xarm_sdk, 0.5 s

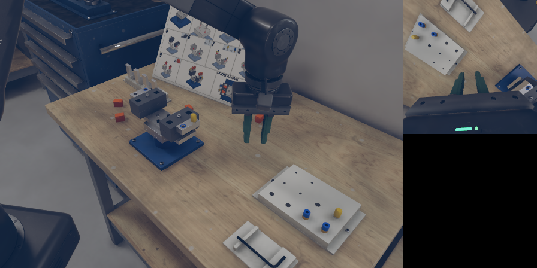R 374 -461 953, 0 1 -100, -12 99 1, 26. Base. Camera -166 -437 1386, 77 13 -63, 16 -99 -1
arm.set_servo_cartesian([373.8, -461.2, 953.5, 179.5, 0.3, -173.2])
arm.set_gripper_position(197)
base.move(0.0, 0.0, 0.0)

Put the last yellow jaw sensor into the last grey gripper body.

arm.set_servo_cartesian([323.4, -572.4, 913.2, 179.9, 0.2, -173.0])
